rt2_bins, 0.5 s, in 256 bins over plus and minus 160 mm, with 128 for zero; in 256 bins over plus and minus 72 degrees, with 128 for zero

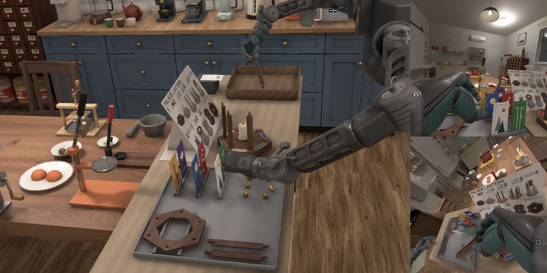R 478 -159 378, -21 89 -41, 88 -1 -47, 4, tips 14 35 124, 23 54 125, 6 54 125, -10 43 55. L 533 367 213, 26 -71 -66, -92 2 -38, 11, tips 15 -29 124, 15 -65 125, 6 -43 74, -10 -40 66. Base. Camera 434 1578 988, 13 -87 -48, -99 -11 -7

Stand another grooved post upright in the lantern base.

0 139 44 71 87 140 93 255 128 128 128 128 128 128 128 128 128 128 128 128 151 170 75 156 167 192 227 128 128 128 128 128 128 128 128 128 128 128 128 128 128 128
